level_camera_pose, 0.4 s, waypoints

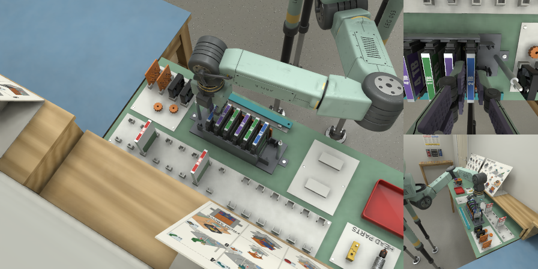R -55 1033 505, 0 100 0, -86 0 51, 14. Base. Camera 1146, -8 92 39, 100 9 0
R486758376500600500414500551014 B500500500

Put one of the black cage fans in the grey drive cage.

R486754376500600500414500552014
